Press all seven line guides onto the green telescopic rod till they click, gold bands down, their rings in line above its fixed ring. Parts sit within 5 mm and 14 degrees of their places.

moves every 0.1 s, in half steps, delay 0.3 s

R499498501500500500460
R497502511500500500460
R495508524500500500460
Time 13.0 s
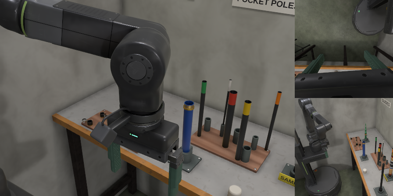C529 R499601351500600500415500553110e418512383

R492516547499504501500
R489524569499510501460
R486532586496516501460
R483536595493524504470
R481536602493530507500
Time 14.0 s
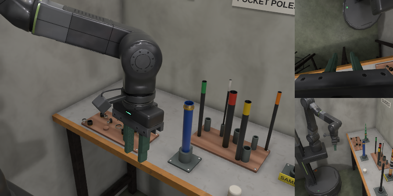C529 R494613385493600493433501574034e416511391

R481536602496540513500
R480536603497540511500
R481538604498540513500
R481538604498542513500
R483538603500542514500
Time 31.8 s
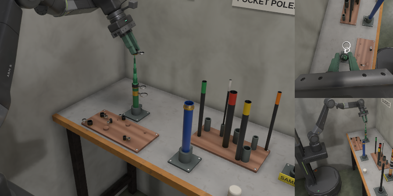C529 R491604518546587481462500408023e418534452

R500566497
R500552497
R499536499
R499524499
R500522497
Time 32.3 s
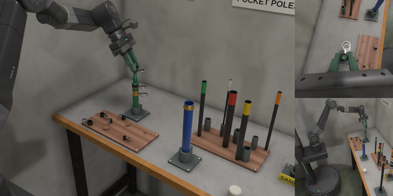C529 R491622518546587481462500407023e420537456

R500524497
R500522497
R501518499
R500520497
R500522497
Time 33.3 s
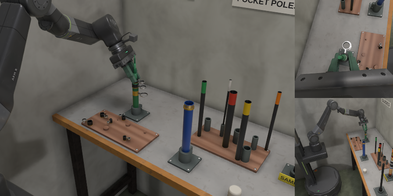C529 R491633518547586481462501407023e421541460

R500522497
R500510497
R501502499
R501496499
R501494499
hold
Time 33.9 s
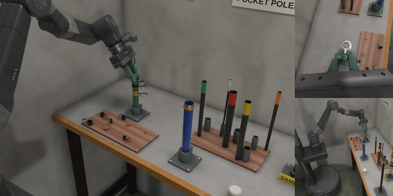C529 R491633518547586481462500407023e421541460

hold
R500494497500500500512
hold
hold
hold
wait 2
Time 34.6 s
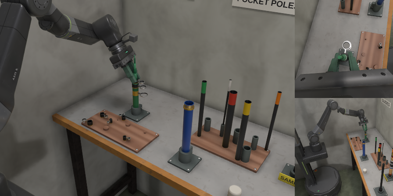C529 R491633518547586481462500407023e421540459

R491502503501502501500
R479506507501506501500
R463510508500522503500
R449514505501546504500
R441518496504568504500
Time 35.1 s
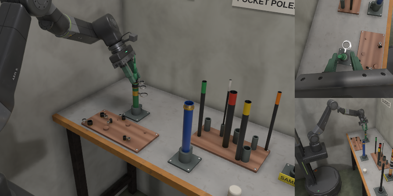C529 R489633519546587481460500408035e420541460

R441520485504582504500
R447520477504588504500
R452518474504590504500
R454516472503590503500
R455516471503590500500
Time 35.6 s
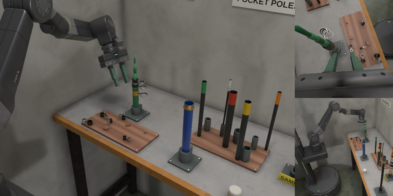C529 R474638517523589461413501451035e420548467

R458516471503590500500
R459516473503590500500
R461516474501590501500
R461516477501590501500
R465516478500590500500
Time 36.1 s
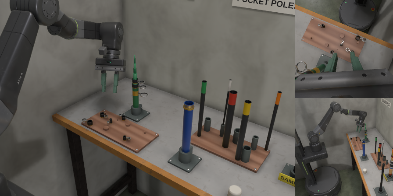C529 R463643511490590459403500526035e423548466

R466516480499590501500
R468518481500590503500
R471518481499590504500
R473518481500590506500
R476520481500590506500
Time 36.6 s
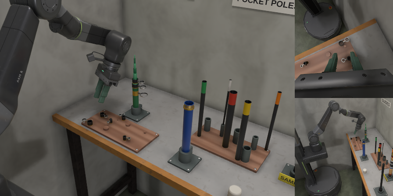C529 R453648505461590481456500590035e428542458

R479522481501588504500
R482522484501582504500
R485522484503572506500
R487524487503560503500
R493524490501544501500
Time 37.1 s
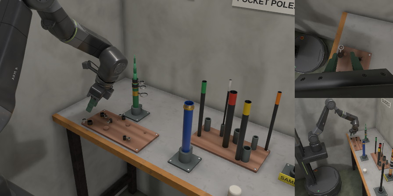C529 R446655500458588522546500589035e428531444

R494520494501524501500
R497514497500510500500
hold
hold
hold
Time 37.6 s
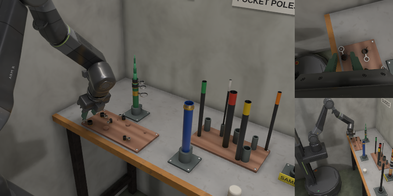C529 R444660498466587537574500567035e428530442

R499510499
R499520499
R499526499
R499524499
R499518499
R500512497
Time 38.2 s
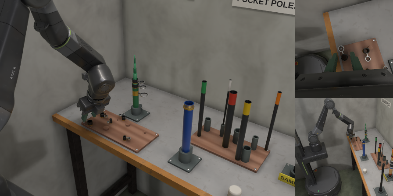C529 R444663498467587537574500567035e429531444

R500506497
hold
hold
R500498500500500500466
hold
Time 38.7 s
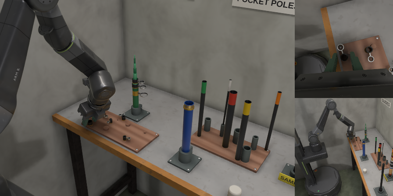C529 R444668498466587537574500567035e431534446

hold
hold
hold
hold
hold
hold
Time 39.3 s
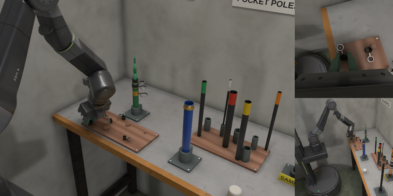C529 R444668498466587537574500567019e431534447

R499484499
R499466499501498499500
R503442500501484499500
R508424503500466500500
R515420504499442499500
R521424507499422499500
R525428509499412499500
R530432508499410499500
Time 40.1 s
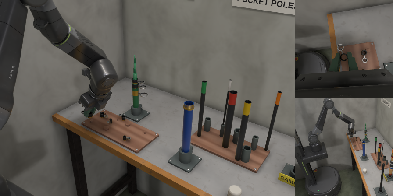C529 R445656499463587532565500576019e427529441

R531436506500408497500
R531440506500408497500
R534440509500408497500
R535442510500408497500
R538444510501408499500
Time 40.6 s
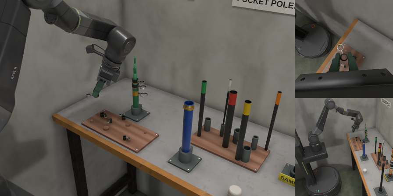C529 R453636501453588496490499599019e428532446

R541444513501408499500
R544444516500410500500
R544446519499410499500
R548446521499408499500
R552446522497408500500
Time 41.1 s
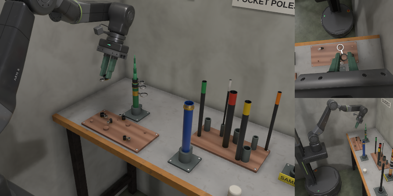C529 R464620504474589463417500556019e426538455

R558452528496414499500
R560458531494420497500
R559470529494436497500
R553480526496456499500
R541492519499476499500
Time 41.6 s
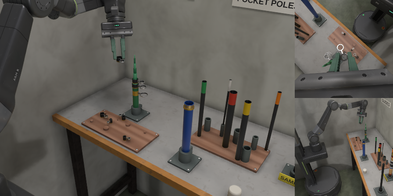C529 R479604512515588455405500468019e422542460

R525496512
R511498503500498500500
hold
hold
hold
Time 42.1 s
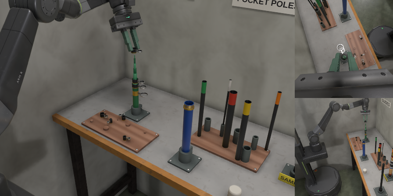C529 R490601518529587459418500442019e425546463

R499510499
R497522497
R497538497
R499550499
R499558499500498500500
